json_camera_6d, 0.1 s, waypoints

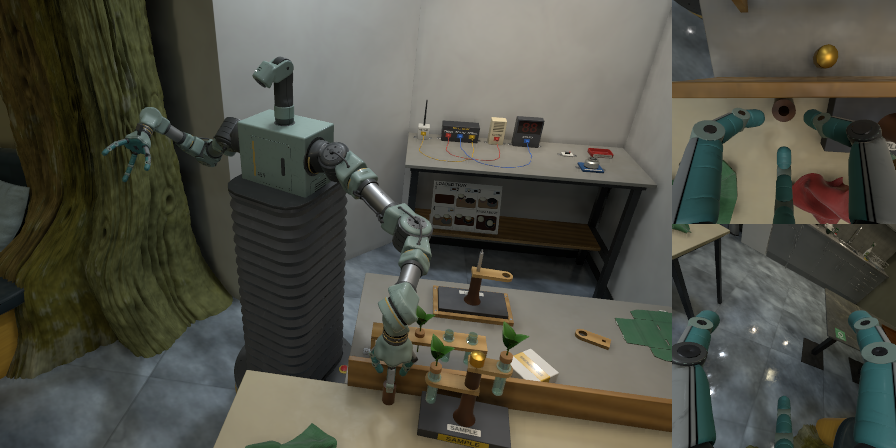R -739 -203 1719, -16 83 -54, -98 -6 20, 142, tips 0 -82 147, 71 41 147, -71 41 147. L 139 384 1239, 0 80 60, 94 -21 28, 50, tips 0 33 147, 28 -16 147, -29 -16 147. Base. Camera 1058, 2 -86 -50
{"right": {"position": [-0.739, -0.203, 1.719], "rotation": [-0.131, -0.558, -0.819, -0.978, -0.064, 0.199], "gripper": 0.142, "thumb": [0.000, -0.082, 0.147], "index": [0.071, 0.041, 0.147], "middle": [-0.071, 0.041, 0.147]}, "left": {"position": [0.139, 0.384, 1.239], "rotation": [-0.347, -0.565, 0.748, 0.938, -0.210, 0.275], "gripper": 0.050, "thumb": [0.000, 0.033, 0.147], "index": [0.028, -0.016, 0.147], "middle": [-0.029, -0.016, 0.147]}, "base": [0.000, 0.000, 0.000]}

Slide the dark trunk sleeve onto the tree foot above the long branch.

{"right": {"position": [-0.739, -0.203, 1.720], "rotation": [-0.130, -0.559, -0.819, -0.978, -0.064, 0.199], "gripper": 0.142, "thumb": [0.000, -0.082, 0.147], "index": [0.071, 0.041, 0.147], "middle": [-0.071, 0.041, 0.147]}, "left": {"position": [0.138, 0.398, 1.249], "rotation": [-0.347, -0.562, 0.751, 0.938, -0.211, 0.275], "gripper": 0.050, "thumb": [0.000, 0.033, 0.147], "index": [0.028, -0.017, 0.147], "middle": [-0.028, -0.017, 0.147]}, "base": [0.001, 0.000, 0.000]}
